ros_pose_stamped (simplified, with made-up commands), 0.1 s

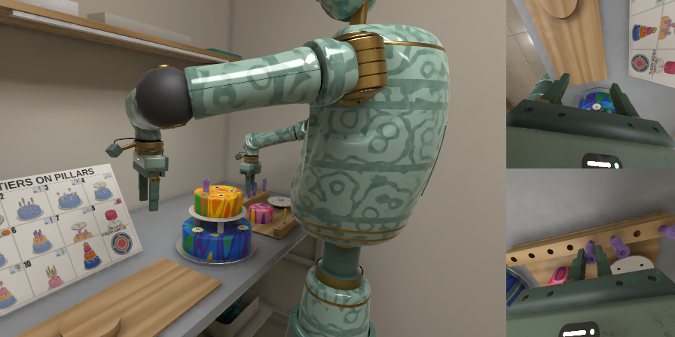R 401 -505 897, 0 0 -100, -26 -96 0, 19. L 485 168 1031, 1 2 -100, 76 -65 0, 76. Base. Camera 53 824 1292, 24 -95 -21, -96 -26 6
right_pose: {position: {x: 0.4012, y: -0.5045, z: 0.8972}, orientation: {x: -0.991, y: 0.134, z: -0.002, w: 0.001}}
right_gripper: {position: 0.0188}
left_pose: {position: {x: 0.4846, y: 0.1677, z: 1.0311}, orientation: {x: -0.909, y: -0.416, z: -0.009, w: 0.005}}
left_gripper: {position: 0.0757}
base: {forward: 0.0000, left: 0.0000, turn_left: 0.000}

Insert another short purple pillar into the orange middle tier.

right_pose: {position: {x: 0.4016, y: -0.5046, z: 0.9037}, orientation: {x: -0.991, y: 0.133, z: -0.002, w: 0.001}}
right_gripper: {position: 0.0000}
base: {forward: 0.0000, left: -0.0001, turn_left: 0.000}
